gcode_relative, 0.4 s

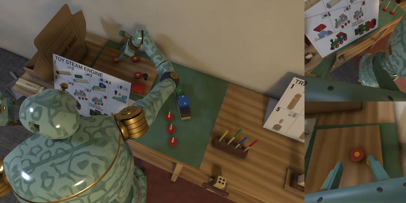R 622 -355 80, 35 53 -78, 83 -55 0, 58. L 370 144 218, -5 -71 -70, -100 7 0, 84. Base. Camera -233 -185 1131, 42 -18 -89, -40 -91 -1

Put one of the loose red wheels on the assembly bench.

T1 G91 G1 X4.6 Y2.3 Z-0.9 A-0.1 B0.0 C0.5 S57.8
